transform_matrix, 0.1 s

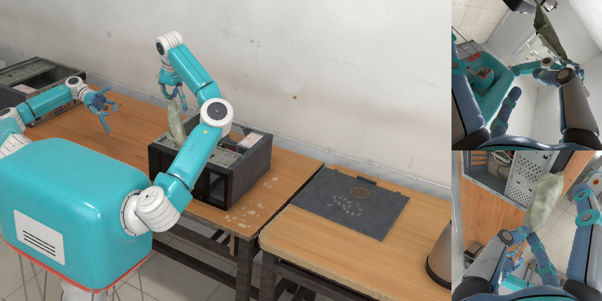R 485 -1 397, 27 19 -94, -91 36 -19, 0, tips 0 -4 124, 75 0 122, 0 8 125, -75 0 122. L 466 276 260, -14 -98 -14, 99 -14 0, 26, tips 0 20 123, 96 0 108, 0 -20 123, -96 0 108. Camera -761 -968 1137, 73 44 -52, 53 -85 3
right matrix: -0.307 -0.913 0.269 0.485 -0.913 0.362 0.186 -0.001 -0.267 -0.188 -0.945 0.397; gripper: 0.000; thumb: 0.000 -0.004 0.124; index: 0.075 0.000 0.122; middle: 0.000 0.008 0.125; ring: -0.075 0.000 0.122
left matrix: 0.017 0.990 -0.137 0.466 0.142 -0.138 -0.980 0.276 -0.990 -0.003 -0.143 0.260; gripper: 0.026; thumb: 0.000 0.020 0.123; index: 0.096 0.000 0.108; middle: 0.000 -0.020 0.123; ring: -0.096 0.000 0.108

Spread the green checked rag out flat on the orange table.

right matrix: -0.356 -0.901 0.247 0.454 -0.886 0.409 0.218 0.031 -0.297 -0.141 -0.944 0.411; thumb: 0.000 0.007 0.119; index: 0.076 0.000 0.122; middle: 0.000 -0.009 0.115
